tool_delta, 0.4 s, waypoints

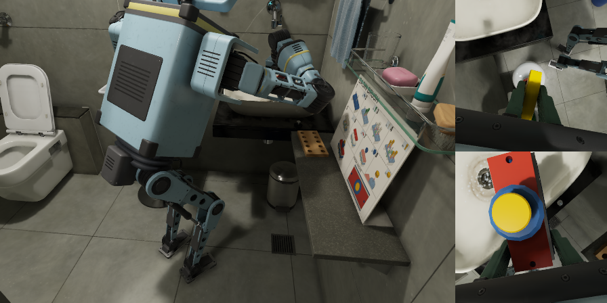R 239 451 1205, 14 97 20, 82 0 -58, 64. L -191 328 1404, 21 96 -15, -55 -1 -83, 21. Base. Camera 603, 0 57 82, 100 -1 0

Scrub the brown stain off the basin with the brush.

R498504498500501500490 L501500499500500500479 B500499505
